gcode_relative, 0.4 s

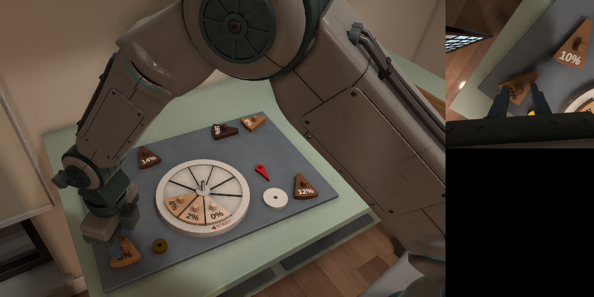R 511 263 46, 0 0 -100, 62 -79 0, 34. Base. Camera 110 333 639, 58 -44 -69, -59 -81 3

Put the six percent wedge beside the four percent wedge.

G91 G1 X0.1 Y0.3 Z-3.7 A0.0 B0.0 C0.0 S0.0
